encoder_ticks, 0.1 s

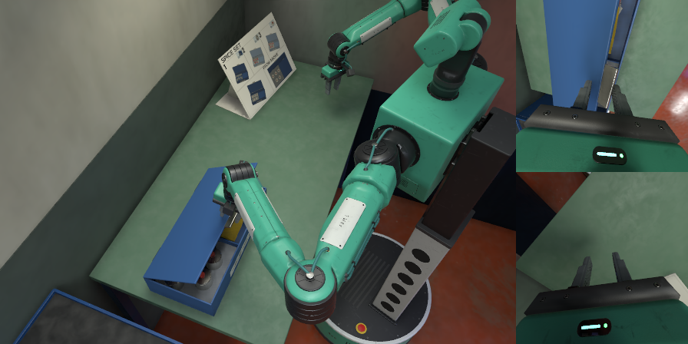R joints 102 49 -120 115 -91 68 -106, 509 -241 1021, 0 0 -100, 18 98 0, 38. L joints 69 105 -78 131 -100 73 -41, 366 508 1088, 17 7 -98, -92 -34 -19, 38. Torso joints 762. Base. Camera -140 946 2135, 41 -46 -78, -75 -66 -1
3209,2609,684,3357,1009,2819,846,38,2836,3240,1161,3541,913,2883,1583,38,762,0,0,2048

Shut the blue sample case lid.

3208,2608,684,3356,1010,2819,846,38,2820,3254,1134,3557,877,2835,1597,37,762,0,0,2048
